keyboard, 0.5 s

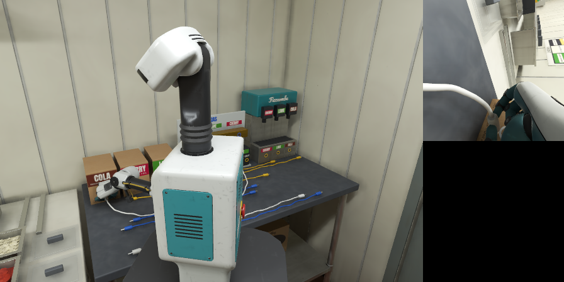R -512 724 1130, -29 76 58, -89 1 -45, 4, tips 18 33 107, 18 59 108, 6 45 62, -10 43 56, -22 42 51. Base. Camera 753, 0 35 94, 100 0 0

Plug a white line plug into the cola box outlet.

> a2 r5 w3 x4 thumb 0 5 -4 index 2 -5 -4
